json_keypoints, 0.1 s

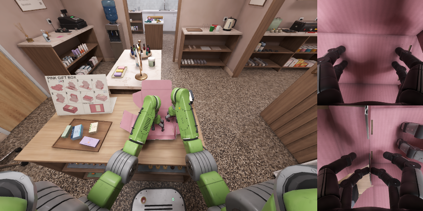R 551 -116 67, 19 0 -98, -1 100 0, 55, tips 19 -36 147, 18 35 146, -18 6 143, -18 -7 144. L 505 25 17, 1 0 -100, 0 100 0, 105, tips 18 61 147, 18 -60 147, -18 -61 147, -18 60 147. Base. Camera 111 -2 664, 69 -1 -73, -2 -100 0
{"right": {"points": [528.4, -116.3, 185.1, 551.4, -154.0, 67.3, 551.0, -78.6, 67.2], "thumb": [18.5, -36.0, 146.7], "index": [18.4, 35.4, 146.4], "middle": [-18.4, 6.5, 143.4], "ring": [-18.4, -7.3, 143.7]}, "left": {"points": [503.8, 24.8, 137.2, 504.2, 87.2, 17.0, 504.8, -37.9, 17.3], "thumb": [18.3, 60.8, 146.6], "index": [18.4, -60.3, 147.2], "middle": [-18.4, -60.6, 146.6], "ring": [-18.4, 60.4, 147.1]}, "base": [0.0, 0.0, 0.000]}

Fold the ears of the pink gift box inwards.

{"right": {"points": [514.0, -116.2, 167.5, 535.5, -154.2, 49.4, 535.2, -78.3, 49.4], "thumb": [18.5, -36.2, 146.7], "index": [18.4, 35.8, 146.5], "middle": [-18.4, -5.9, 137.2], "ring": [-18.4, 5.5, 137.4]}, "left": {"points": [502.2, 23.7, 124.9, 501.8, 82.1, 6.4, 502.3, -28.1, 3.4], "thumb": [18.3, 61.1, 145.8], "index": [18.4, -55.3, 148.2], "middle": [-18.4, -60.2, 146.5], "ring": [-18.4, 61.5, 146.6]}, "base": [0.1, 0.0, 0.000]}
